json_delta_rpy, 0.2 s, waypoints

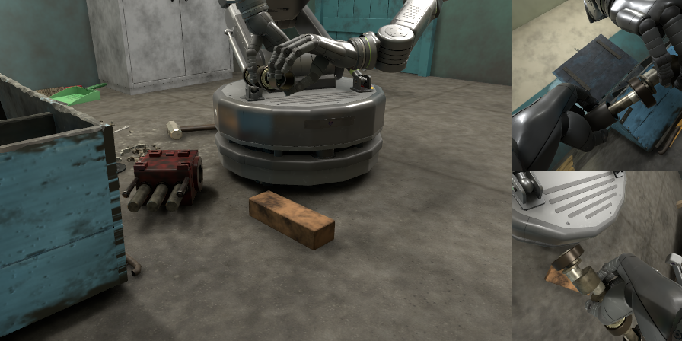R 320 -193 340, 30 -28 -91, -21 92 -35, 24, tips 15 26 124, 20 65 125, 5 64 126, -13 64 121, -28 61 109. L 472 -192 363, 6 -75 -66, 9 66 -75, 31, tips 15 -27 124, 21 -73 125, 4 -73 125, -12 -68 122, -28 -70 109. Camera 1247 -430 514, -90 21 -38, 24 97 -2

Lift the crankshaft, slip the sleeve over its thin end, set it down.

{"right": {"position": {"x": -0.4, "y": 0.7, "z": 3.6}, "rotation": {"roll": 0.0, "pitch": -0.1, "yaw": 0.0}, "grip": 0.09, "thumb": {"thumb_x": -0.9, "thumb_y": 38.2, "thumb_z": -16.1}, "index": {"index_x": 0.1, "index_y": -22.0, "index_z": -8.9}, "middle": {"middle_x": 0.2, "middle_y": -16.0, "middle_z": -8.0}, "ring": {"ring_x": 0.9, "ring_y": -8.7, "ring_z": -2.9}, "little": {"little_x": 0.1, "little_y": 0.0, "little_z": 0.0}}, "left": {"position": {"x": -18.2, "y": -0.1, "z": -1.4}, "rotation": {"roll": -0.1, "pitch": 0.0, "yaw": 0.0}, "grip": 0.16, "thumb": {"thumb_x": 1.7, "thumb_y": -20.0, "thumb_z": -6.0}, "index": {"index_x": -0.6, "index_y": 11.1, "index_z": -2.6}, "middle": {"middle_x": 0.2, "middle_y": 7.2, "middle_z": -2.0}, "ring": {"ring_x": 0.0, "ring_y": 0.1, "ring_z": 0.0}, "little": {"little_x": 0.1, "little_y": 0.5, "little_z": 0.0}}}
